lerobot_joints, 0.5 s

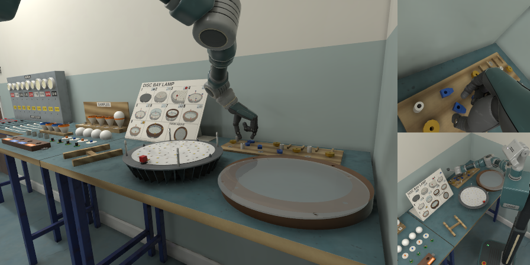R joints 53 47 -78 59 36 -69 115, 589 -463 45, 10 1 -99, 10 -99 0, 17, tips 15 25 124, 15 70 125, 6 44 74, -10 40 66, -21 39 60. Torso joints 827. Base. Camera -290 -474 249, 96 21 -21, 21 -98 -5
{"j1.pos": 53.1, "j2.pos": 47.3, "j3.pos": -77.9, "j4.pos": 59.2, "j5.pos": 35.6, "j6.pos": -69.1, "j7.pos": 115.1, "grip.pos": 18, "thumb_x.pos": 15.2, "thumb_y.pos": 24.5, "thumb_z.pos": 124.4, "index_x.pos": 15.3, "index_y.pos": 69.9, "index_z.pos": 125.0, "middle_x.pos": 6.1, "middle_y.pos": 43.5, "middle_z.pos": 74.0, "ring_x.pos": -9.7, "ring_y.pos": 40.1, "ring_z.pos": 65.7, "little_x.pos": -21.4, "little_y.pos": 39.1, "little_z.pos": 59.6, "t1.pos": 826.8, "forward.pos": 0.0, "left.pos": 0.0, "turn_left.pos": 0.0}

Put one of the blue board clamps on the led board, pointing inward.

{"j1.pos": 51.5, "j2.pos": 44.1, "j3.pos": -77.4, "j4.pos": 52.8, "j5.pos": 35.3, "j6.pos": -67.3, "j7.pos": 116.2, "grip.pos": 9, "thumb_x.pos": 15.4, "thumb_y.pos": 30.8, "thumb_z.pos": 123.2, "index_x.pos": 15.6, "index_y.pos": 64.4, "index_z.pos": 124.3, "middle_x.pos": 6.1, "middle_y.pos": 43.5, "middle_z.pos": 73.7, "ring_x.pos": -9.7, "ring_y.pos": 40.1, "ring_z.pos": 64.7, "little_x.pos": -20.9, "little_y.pos": 39.1, "little_z.pos": 58.4, "t1.pos": 826.8, "forward.pos": -0.1, "left.pos": 0.1, "turn_left.pos": 0.0}
